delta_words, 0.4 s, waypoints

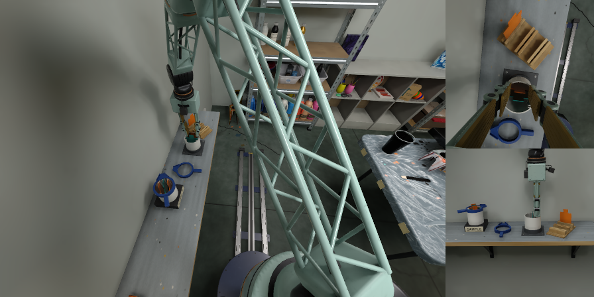R -174 684 664, 0 100 0, 100 0 -10, 44. Camera 802, 0 78 62, 100 0 0

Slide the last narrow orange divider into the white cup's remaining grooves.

R left 1 up 53 away 8 ccw 11 open 1
